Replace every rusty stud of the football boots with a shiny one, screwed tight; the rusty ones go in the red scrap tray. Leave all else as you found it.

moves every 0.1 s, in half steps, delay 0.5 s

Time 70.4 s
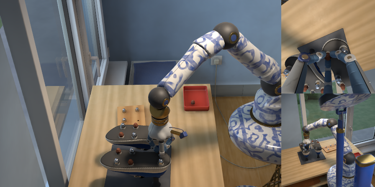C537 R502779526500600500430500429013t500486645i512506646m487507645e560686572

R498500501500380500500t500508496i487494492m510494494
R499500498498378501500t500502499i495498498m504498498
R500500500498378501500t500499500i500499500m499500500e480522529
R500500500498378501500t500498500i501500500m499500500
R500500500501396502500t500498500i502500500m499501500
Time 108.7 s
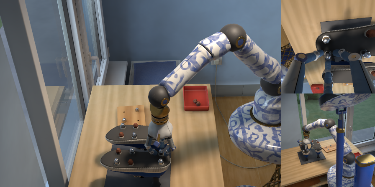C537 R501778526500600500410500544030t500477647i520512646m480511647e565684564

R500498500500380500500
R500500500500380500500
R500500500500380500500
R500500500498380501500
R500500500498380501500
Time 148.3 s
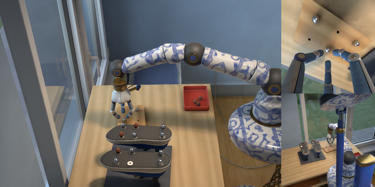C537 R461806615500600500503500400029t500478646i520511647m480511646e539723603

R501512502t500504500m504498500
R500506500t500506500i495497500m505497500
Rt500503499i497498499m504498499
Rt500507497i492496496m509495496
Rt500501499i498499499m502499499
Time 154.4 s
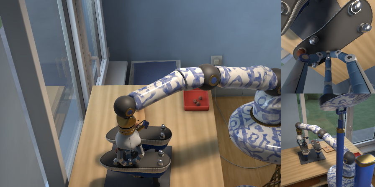C537 R472778515500600500505500400012t500486645i512507646m488507646e544717553

R500502500500614500500
R500502500499614498500
R500502500497614499500
R500502500500614500500
R500502500500614500500
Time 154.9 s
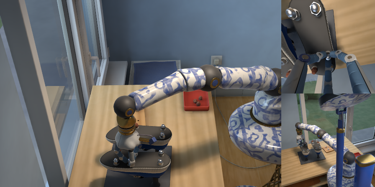C537 R472778515500600500416500446012t500486645i513506646m488507646e545717551

R500502500500614500500
R500500500500614500500
R500500500500614500500t500511495i484493491m514490491
R500498500498614501500
R500498500498614501500
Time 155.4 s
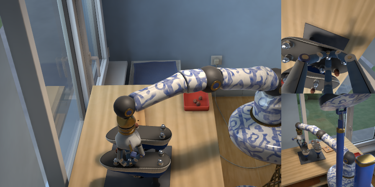C537 R472778515500600500407500537012t500486645i513506646m488507646e546717549

R500498500500614500500
R500496500500614500500
R500494500500606500500
R500494500500566500500
R500496500500524500500
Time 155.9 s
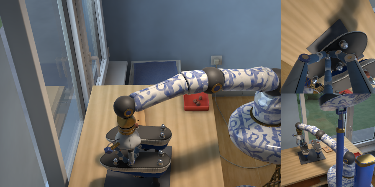C537 R472778515500600500497500600012t500486646i512506646m488507646e547716547

hold
hold
R500498500
hold
hold
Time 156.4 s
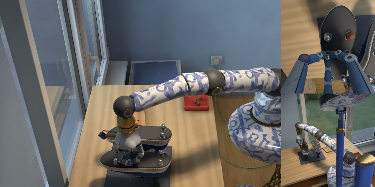C537 R472778515500600500563500578012t500486646i512507646m487507646e547718546

hold
Rt500507497i490495495m509494495
Rt500501499i498499499m502499499
Rt500499500i501500500m499500500
Rt500498500i501501500m499500500
Rt500498500i501501500m499501500
Rt500498500i502501500m498501500
Rt500495500i505503500m495503500
Rt500495500
hold
Ri502501500
Rt500499500
Rt500499501
R500498500500484500500
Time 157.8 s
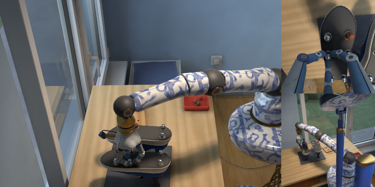C537 R472778515500600500563500577023t500480646i517510646m483510646e547718546

R500498500500438500500
R501500502500398500500
R501500502500384500500
R500500500500382500500
R500500500500380500500
R501498502500382500500
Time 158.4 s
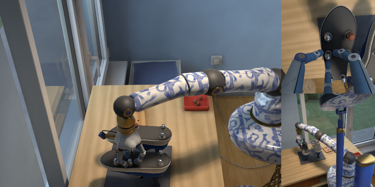C537 R472778515500600500555500583029t500477647i519511646m480511647e547718546

R501494502500382500500
R500496500500382500500
R500498500500380500500
R500500500500382500500
R500498500500382500500
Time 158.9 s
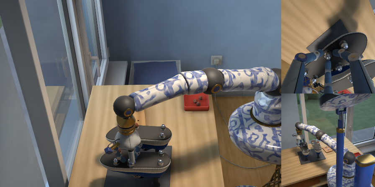C537 R472778515500600500452500588029t500477647i519511646m480511647e547717548

R500500500500382500500
R501500502500380500500
R503500501500380500500
R500500500501382502500
R500500500501382502500
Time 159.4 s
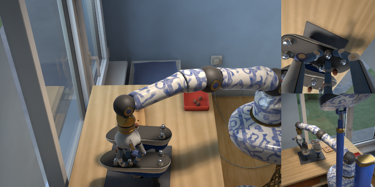C537 R472777515500600500400500509029t500477647i519511646m480511647e546717550

R501498502500382500500
R500498500500382500500
R500502500500382500500
R500504500501382502500
R501504502501382502500
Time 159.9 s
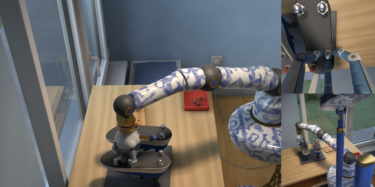C537 R472777515500600500447500415029t500477647i519511646m480511647e545717551

R500504500501380502500t500505500i497498500m504498500
R500504500500382500500t500506500i496498500
R500502500500400500500t500506500i496498500m504498500
R500500500500444500500t500505500i496498500m505497500
Ri496498500
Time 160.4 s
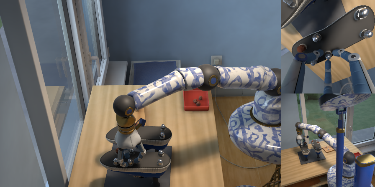C537 R472778515500600500551500414029t500477647i519511646m480511647e544717553

Rt500505498i495497498m505497498
Rt500508496i491495495m510494494
R501500502500518500500t500507496i493496496m508495495
R501498502500562500500
R500498500500602500500t500507496i492496496m509494495
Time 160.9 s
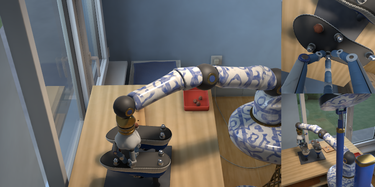C537 R472779515500600500599500486018t500484647i515509646m485509647e543718555

R500498500500616500500t500510495i489494494m512492493
R500498500500618500500t500512494i487493492m514491491
R500498500500620500500t500513494i485492491m515490491
R500496500500620500500
R500496500500618500500
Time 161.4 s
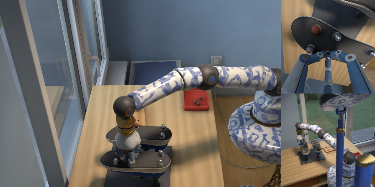C537 R472779515500600500595500467013t500486646i513507646m487508646e543718554

R500498500499618498500i484493491
R500498500500618500500
R500498500500620500500
R500498500498618501500
R500498500498618501500
